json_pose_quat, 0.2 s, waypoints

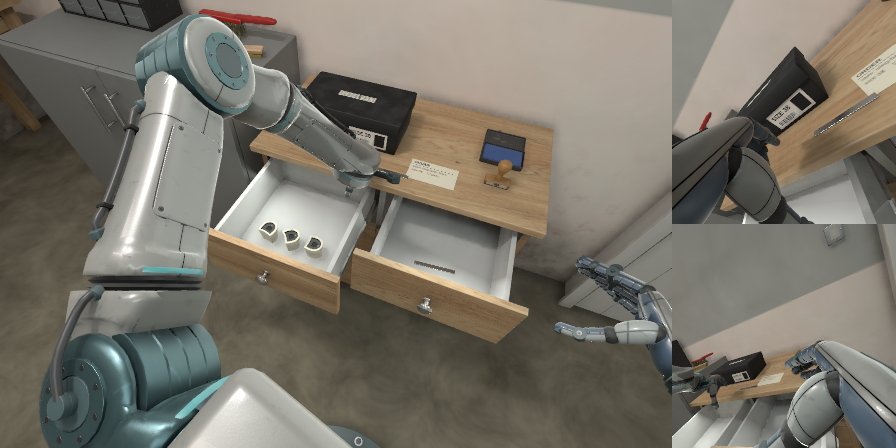R 499 -114 350, 1 91 -40, 97 9 21, 93, tips 15 -10 122, 21 103 119, 4 105 123, -13 105 119, -28 101 98. L 635 378 213, 12 25 -96, -84 -49 -23, 65, tips 15 10 122, 16 -103 119, 7 -36 87, -9 -32 78, -19 -33 71. Camera 110 43 816, 49 35 -80, 59 -81 0
{"right": {"position": [0.499, -0.114, 0.350], "rotation": [0.337, -0.522, -0.656, -0.429], "gripper": 0.093, "thumb": [0.015, -0.010, 0.122], "index": [0.021, 0.103, 0.119], "middle": [0.004, 0.105, 0.123], "ring": [-0.013, 0.105, 0.119], "little": [-0.028, 0.101, 0.098]}, "left": {"position": [0.635, 0.378, 0.213], "rotation": [0.140, -0.862, 0.488, 0.012], "gripper": 0.065, "thumb": [0.015, 0.010, 0.122], "index": [0.016, -0.103, 0.119], "middle": [0.007, -0.036, 0.087], "ring": [-0.009, -0.032, 0.078], "little": [-0.019, -0.033, 0.071]}}

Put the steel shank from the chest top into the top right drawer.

{"right": {"rotation": [0.337, -0.521, -0.656, -0.429]}, "left": {"position": [0.646, 0.369, 0.211], "rotation": [0.095, -0.849, 0.518, 0.038], "little": [-0.018, -0.033, 0.071]}}
